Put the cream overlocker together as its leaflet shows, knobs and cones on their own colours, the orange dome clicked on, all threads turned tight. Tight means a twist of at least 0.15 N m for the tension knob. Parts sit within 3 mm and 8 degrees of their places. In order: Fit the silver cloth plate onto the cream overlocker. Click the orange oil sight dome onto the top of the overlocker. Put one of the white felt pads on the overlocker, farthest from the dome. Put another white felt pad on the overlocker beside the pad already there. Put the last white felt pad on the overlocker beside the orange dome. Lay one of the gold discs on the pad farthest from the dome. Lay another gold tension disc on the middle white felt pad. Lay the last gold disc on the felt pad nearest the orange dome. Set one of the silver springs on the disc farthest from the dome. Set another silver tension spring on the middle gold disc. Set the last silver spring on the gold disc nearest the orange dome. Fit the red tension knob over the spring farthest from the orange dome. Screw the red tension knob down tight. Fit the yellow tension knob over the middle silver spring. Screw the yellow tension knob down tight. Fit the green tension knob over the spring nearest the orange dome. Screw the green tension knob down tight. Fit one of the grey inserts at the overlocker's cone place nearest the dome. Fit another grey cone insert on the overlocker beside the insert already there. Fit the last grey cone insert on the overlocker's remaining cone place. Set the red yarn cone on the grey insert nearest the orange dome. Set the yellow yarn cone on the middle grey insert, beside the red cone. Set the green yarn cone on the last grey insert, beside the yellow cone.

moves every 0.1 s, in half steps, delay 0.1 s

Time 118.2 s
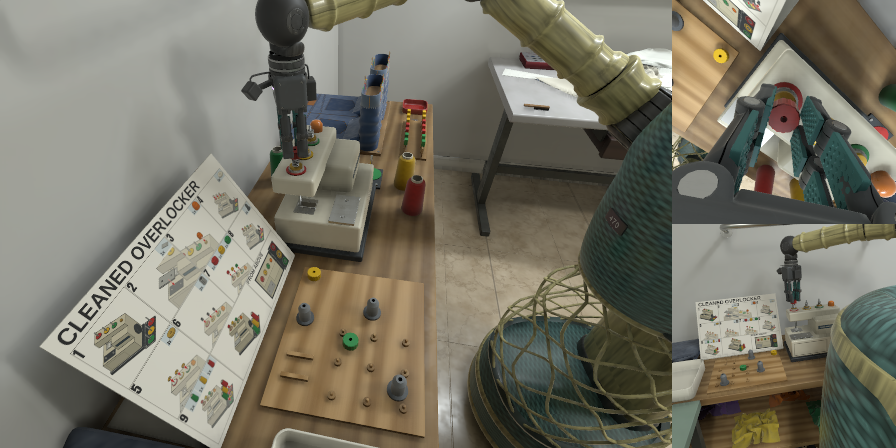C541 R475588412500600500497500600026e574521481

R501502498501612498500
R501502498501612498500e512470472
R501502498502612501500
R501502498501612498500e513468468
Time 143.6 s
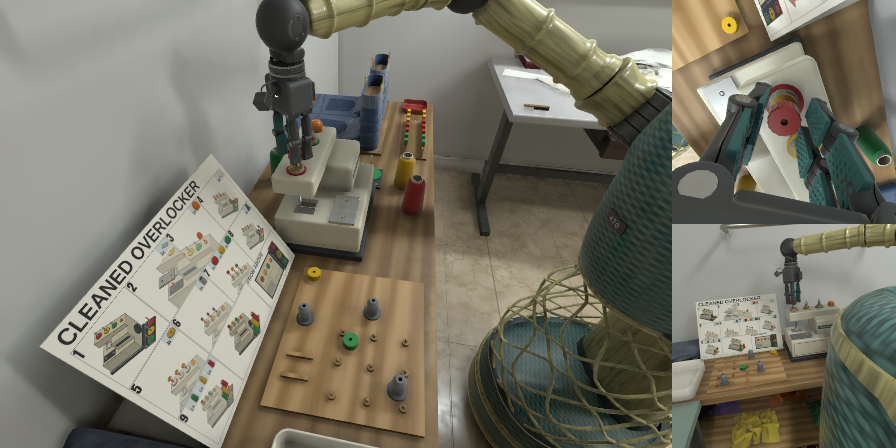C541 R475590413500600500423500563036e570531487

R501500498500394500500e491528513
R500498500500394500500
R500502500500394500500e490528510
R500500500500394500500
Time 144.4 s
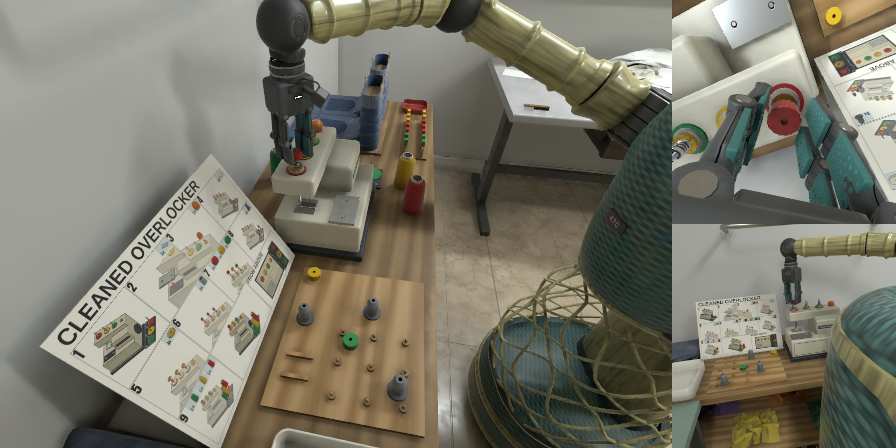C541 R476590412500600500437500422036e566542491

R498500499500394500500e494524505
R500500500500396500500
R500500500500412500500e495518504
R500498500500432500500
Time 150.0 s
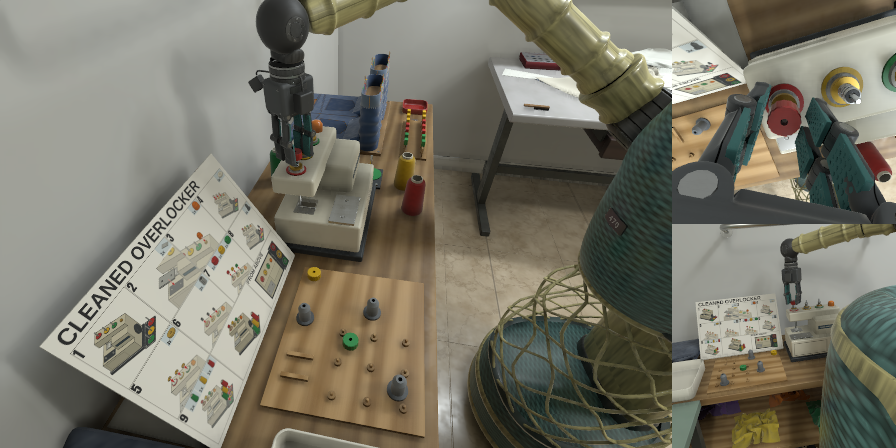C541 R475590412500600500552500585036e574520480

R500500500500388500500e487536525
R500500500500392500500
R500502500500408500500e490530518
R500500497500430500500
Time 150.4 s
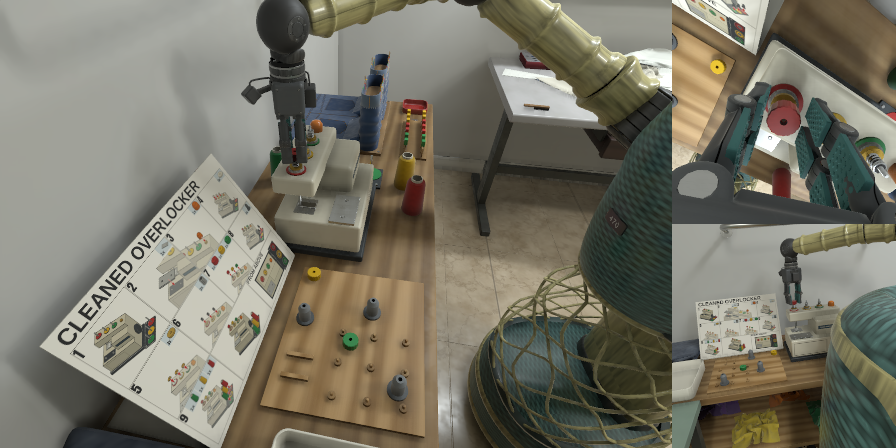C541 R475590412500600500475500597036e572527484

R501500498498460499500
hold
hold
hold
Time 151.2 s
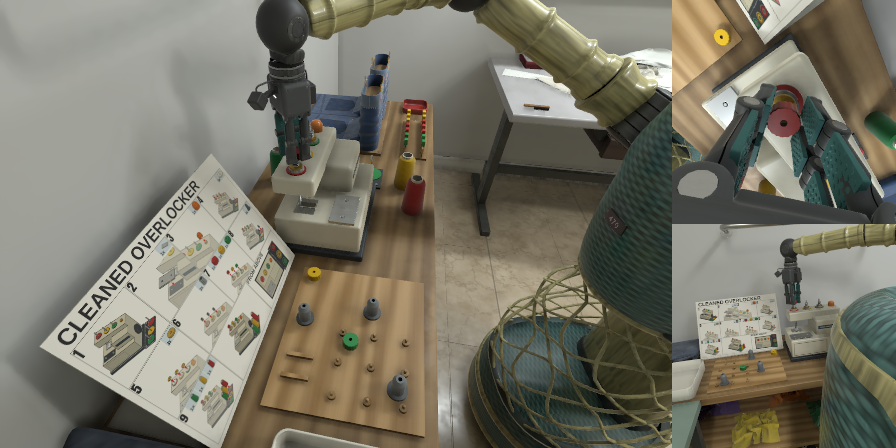C541 R475590412500600500452500587027e571528485

R502500501500510500500
R500500500500526500494
R501500498500536500500e502494497
R501500498500540500500
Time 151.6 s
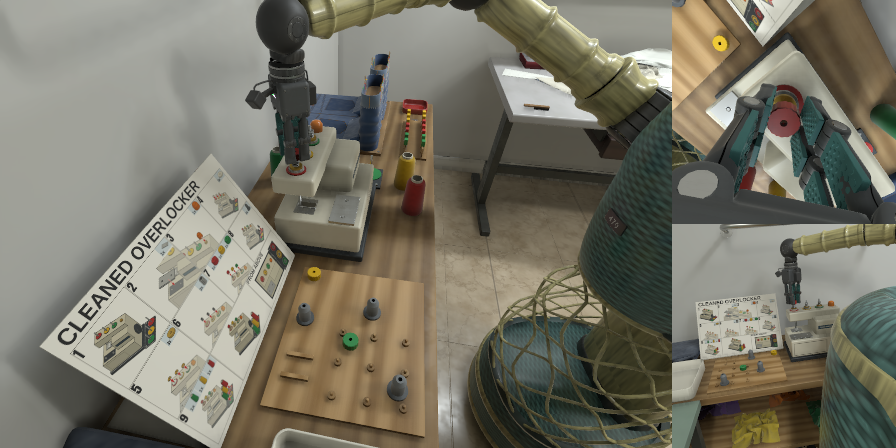C541 R475590412500600500465500594027e571527484

R503500500500532500500
R501500498500518500500
hold
hold
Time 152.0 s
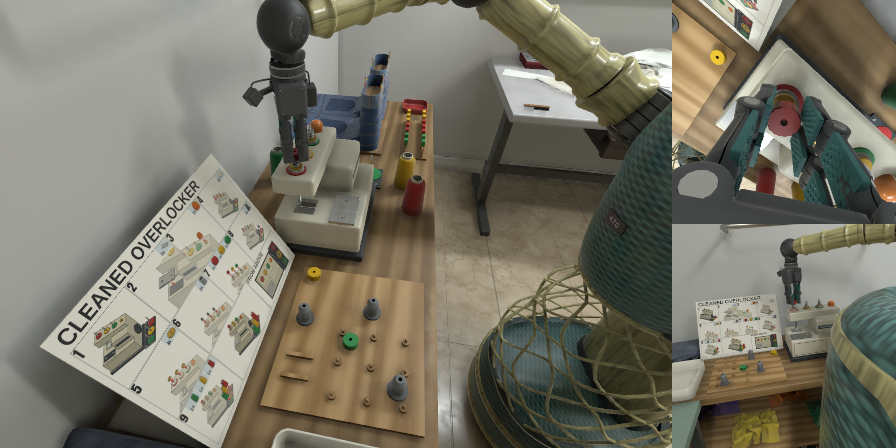C541 R475590412500600500479500598026e572526484

R500500500500502500514
hold
hold
hold
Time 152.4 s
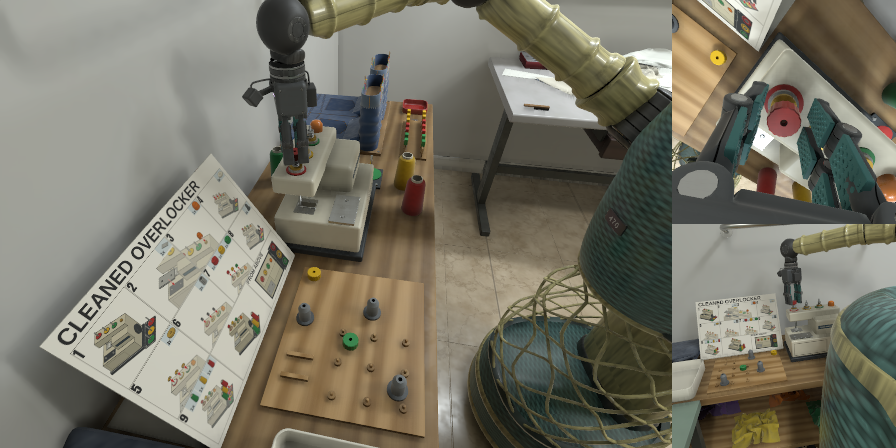C541 R475591412500600500479500598040e572526484

R501496498
R501480498
R501466496
R505464479500496500500
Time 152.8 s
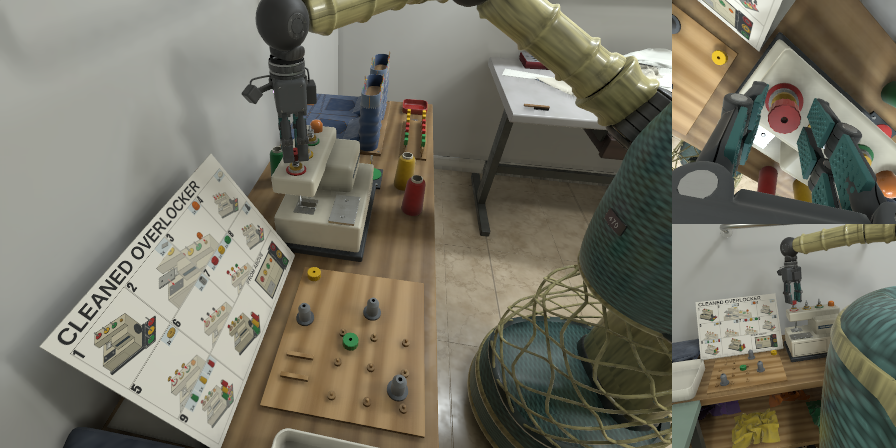C541 R476587412500600500479500598040e573524483

R511474456500490500500e495494479
R517488434500480500500e488500472
R521498422500470500500e486500464
R521508417500464500500e483504461
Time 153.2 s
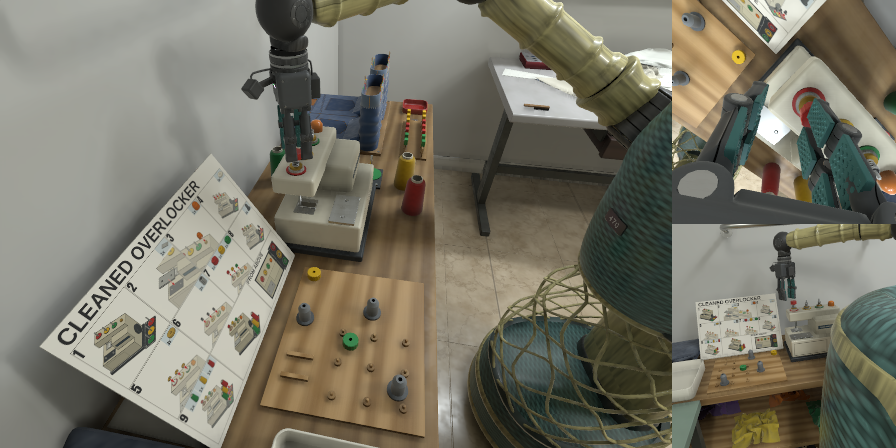C541 R479584400500600500466500594040e571523477

R520520419500464500500e482510463
R518542432500464500500e481518472
R515560444498464499500e479528481
R512574459498464499500e477536491
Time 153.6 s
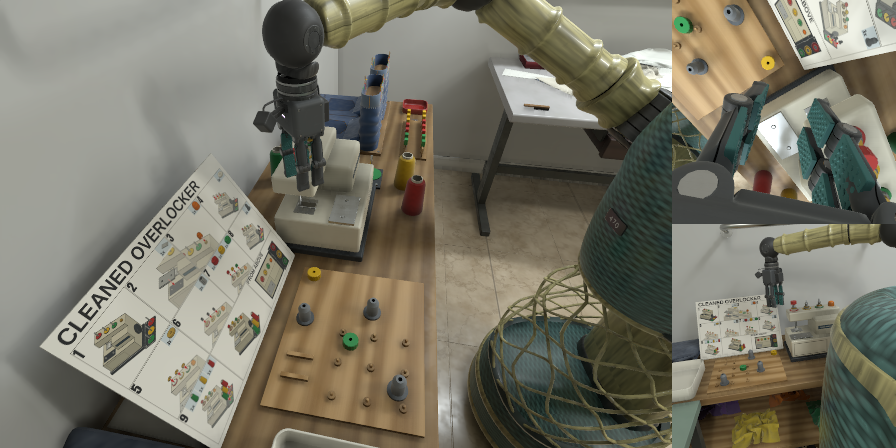C541 R483592385500600500442500581040e567527470

R509580470500464500500e476540496
R507584476500464500500e478542499
R505584482499464502500e479544502
R504584488497464500500e479544505
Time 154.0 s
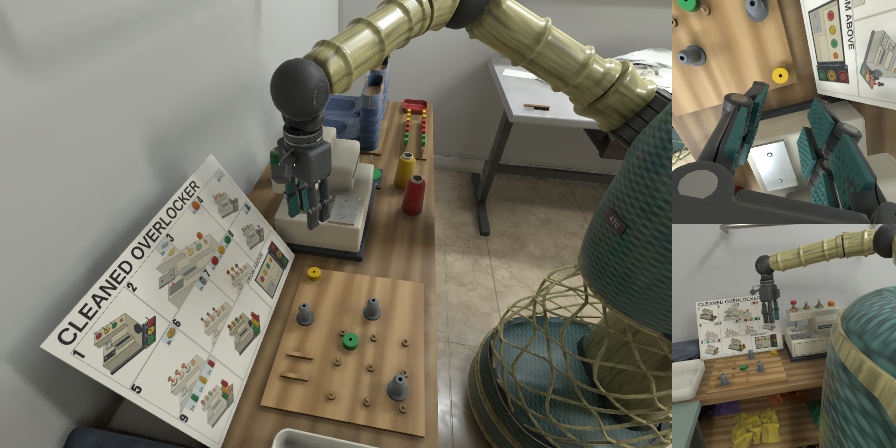C541 R484609379500600500422500563040e562536470

R502586494498464499500e479548505
R501584496500470500500e482546502
R502582497500478500500e484542501
R504564498e489532502
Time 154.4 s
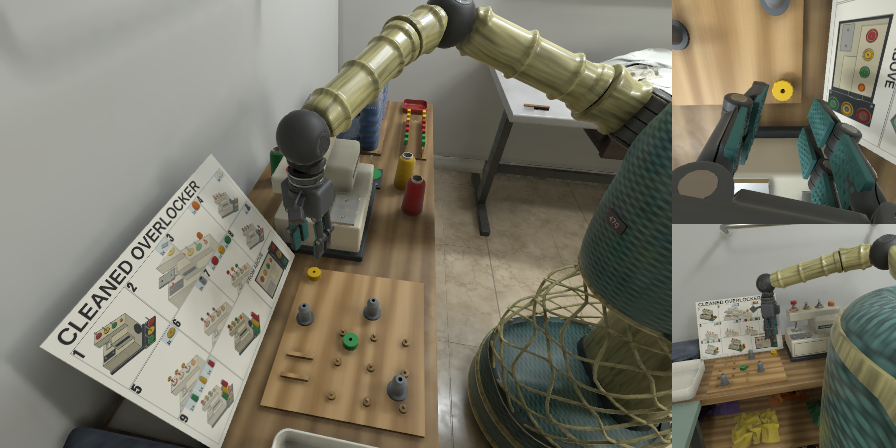C541 R484628378501600500410500544040e558546470

R502542501
R500522500
hold
hold
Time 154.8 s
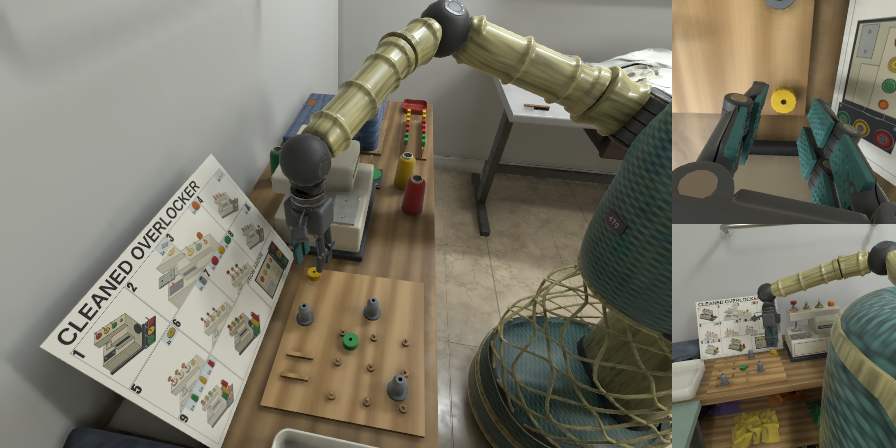C541 R485634378501600500410500543040e557548470

hold
R500518500
R500538500
R500548500e492526501
R500546500
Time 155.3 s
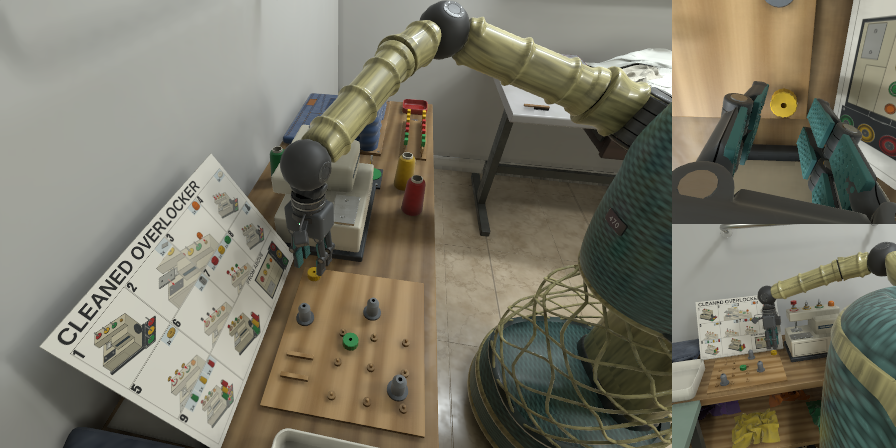C541 R484639378500600500410500543040e556551470

R502536501
R501522498
R501510498
hold
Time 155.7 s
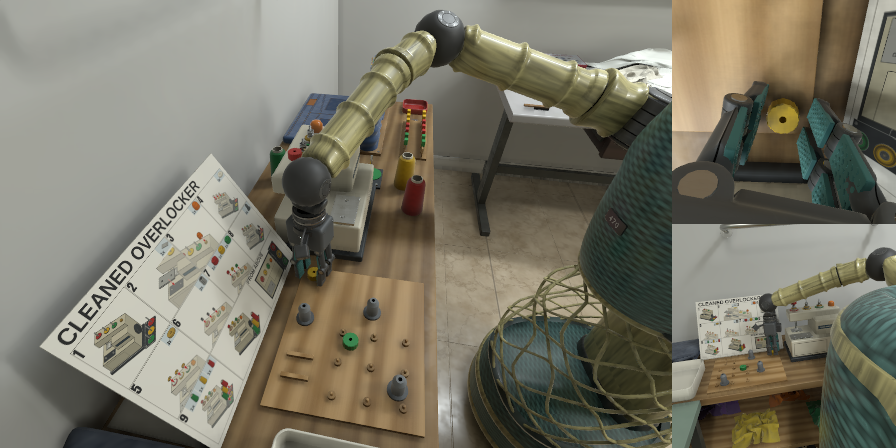C541 R485646378500600500410500543040e555554469

hold
hold
R500500500499500502481
hold
hold
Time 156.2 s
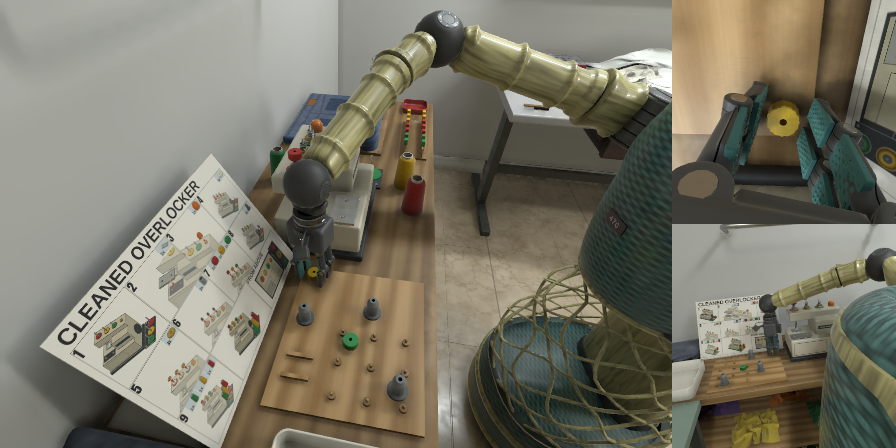C541 R484646378500600499410500543031e555554470

hold
R500490500
R502472501
R502448501e508476503
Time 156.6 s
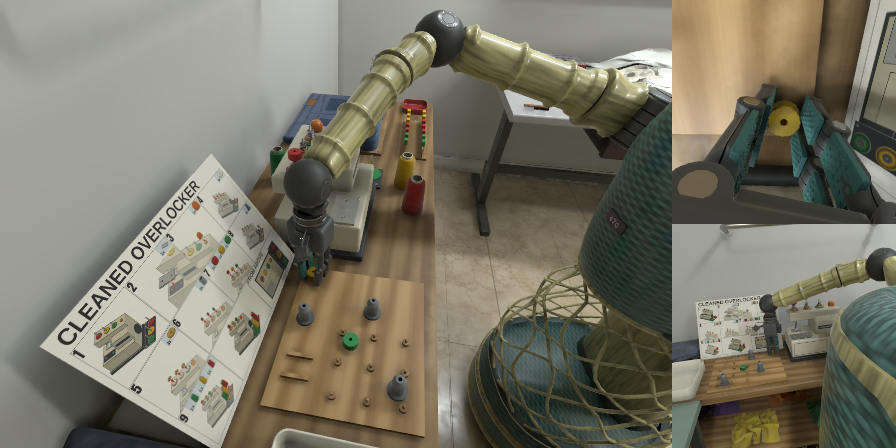C541 R484645378500600499410500543026e556552470

R500426500e510470502
R499408502501498498500e515462503
R499394504e518454503
R499388509502498501500e520452507
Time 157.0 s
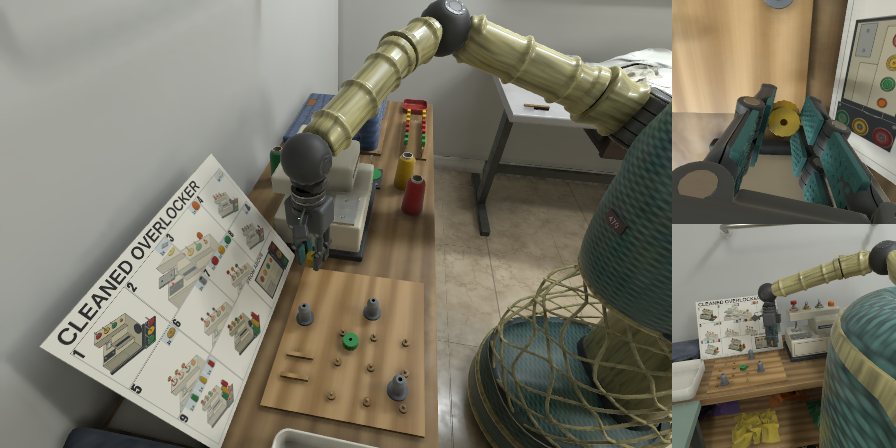C541 R484628379500600500409500543026e559544471

R498388513502498501500e521454508
R498392520500498500500e523454509
R496394527500498500500e524458512
R495396538500498500500e523462519
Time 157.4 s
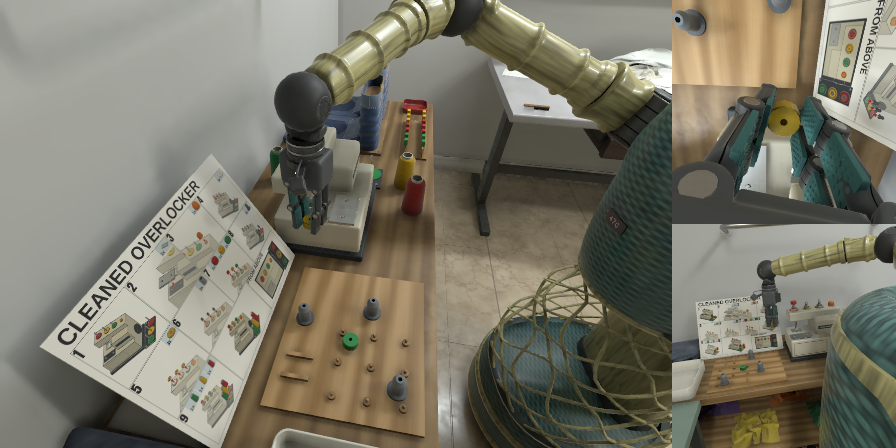C541 R484604382499600500409499541026e564534473

R494404554501498498500e526466526
R491422572e526474536
R490446588500498500500e526486550
R489468600500496500500e526496560
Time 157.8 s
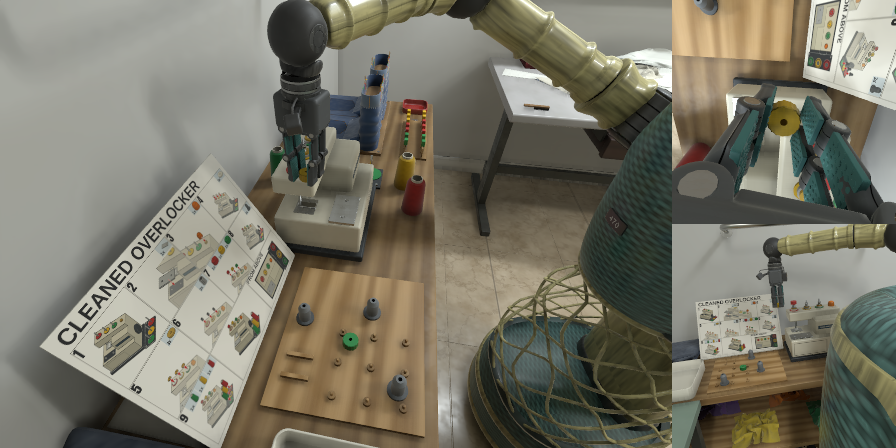C541 R483586395500600500408500540026e569529482

R487486608e524506563
R487498606e522510562
R489504600e521512557
R491506579500498500500e516510543
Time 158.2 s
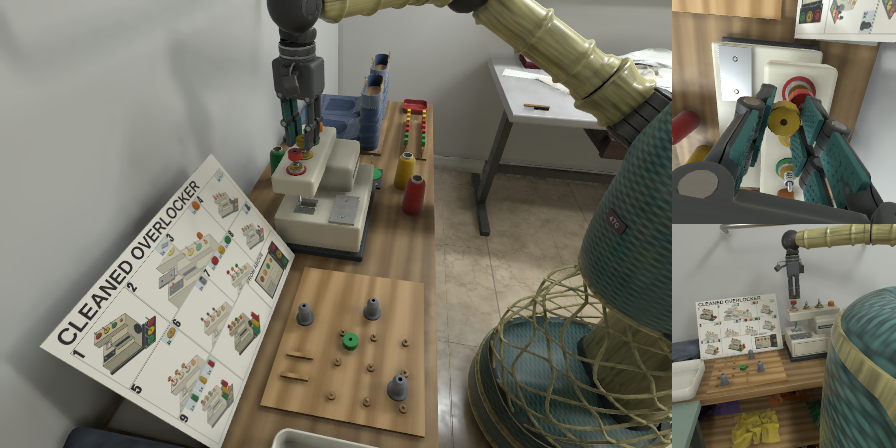C541 R480583418500600500408500539026e574531495

R495506553e512506528
R496506527e505504513
R500510507e501504506
R500508500e499504502
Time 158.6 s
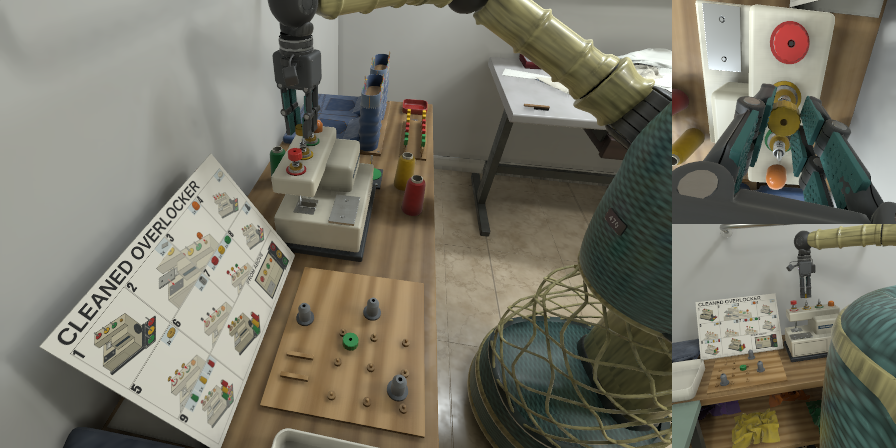C541 R478584428500600499407500538026e576532499

R500504500e497502500
Re498500499
hold
hold
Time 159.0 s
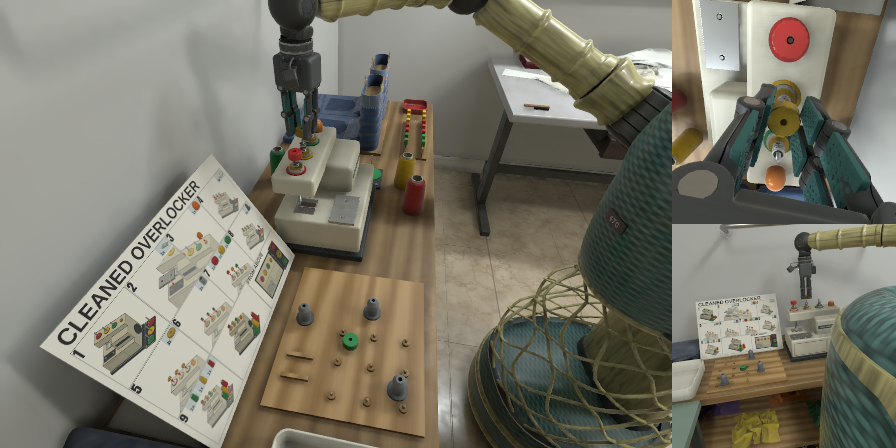C541 R478585428500600500407500538026e576532499

R501504498
R503508500
R503510500
R500510500
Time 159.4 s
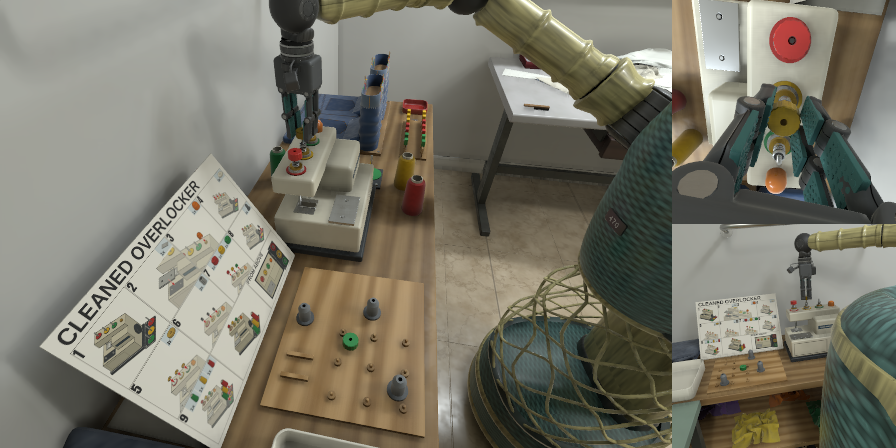C541 R479587428500600500407500538026e576533500

R498514499
R498516499
R500512500500506500500
R500504500500518500500e498500499
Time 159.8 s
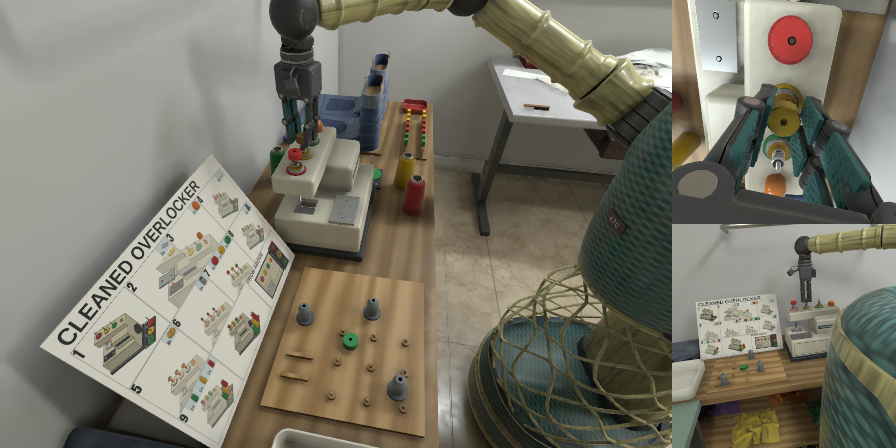C541 R478589428500600499408500539026e575533500

R501502498502552501500
R501502498500586500500e506482492
R501504498501602498500
R501502498501604498500e506476487
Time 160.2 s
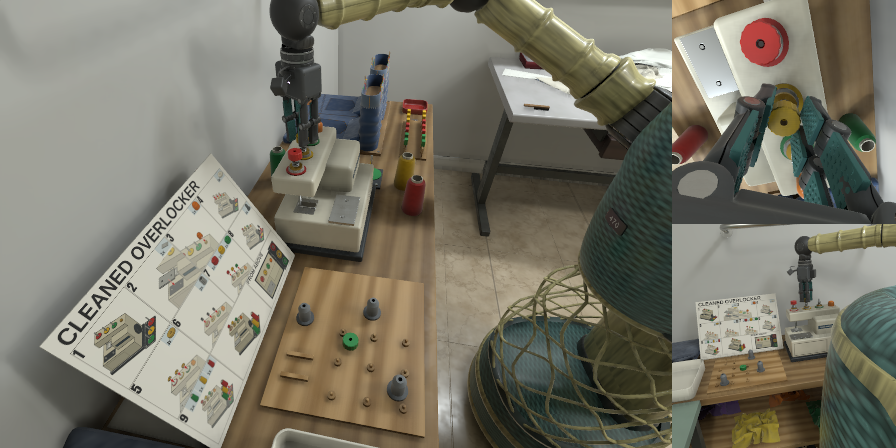C541 R478589428499600500441500581026e577530498

R501504498501606498500
R501504498501606498500e509474484
R501502498500606500500
R501502498500606500500e511470481
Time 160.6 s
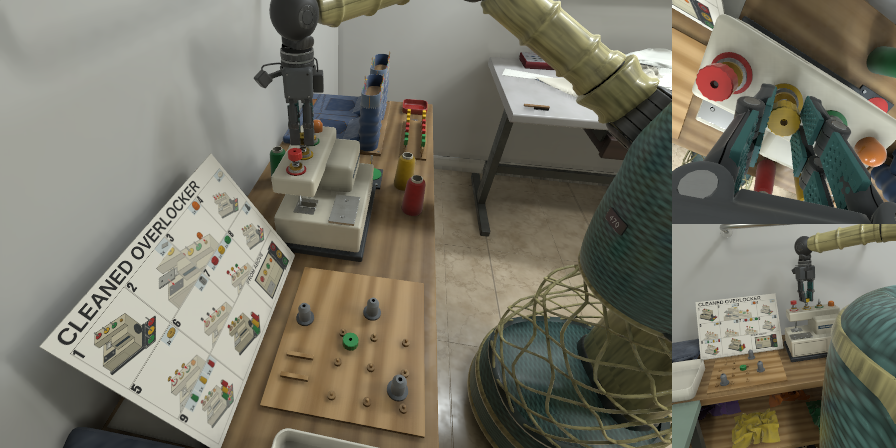C541 R478589428499600500515500599026e579524495

R501504498501606498500
R501504498501606498500e509470477
R501504498500606500500
R501504498500606500500e511470474
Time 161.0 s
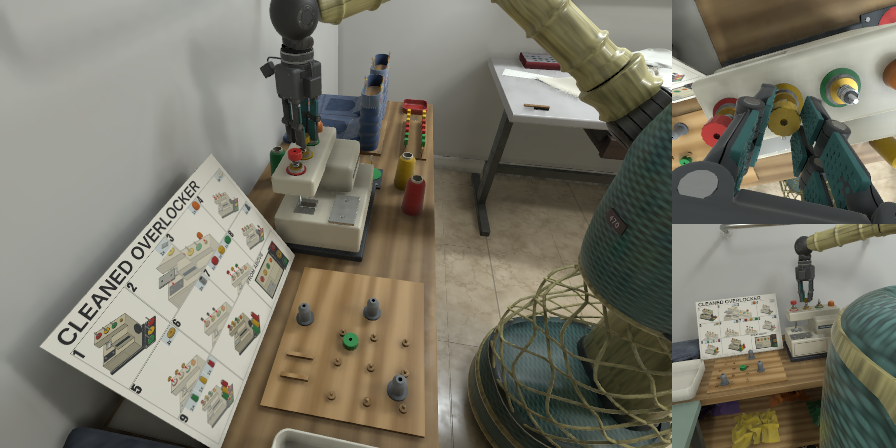C541 R478589428499600500581501559026e581517490

R501504498500606500500
R501504498500606500500e510468468
R501504498501604498500
R501504498500602500500e510470465
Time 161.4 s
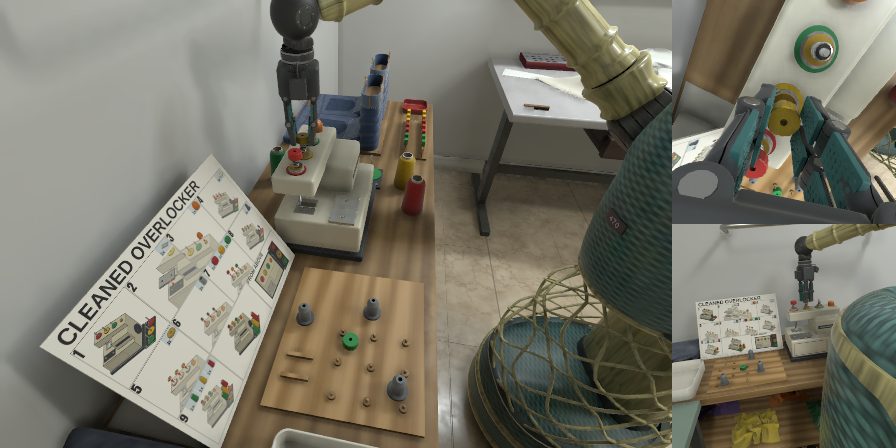C541 R479589428499600500599500485026e583510483

R501502498500586500500
R501502498500562500500
R501502498500534500500
hold
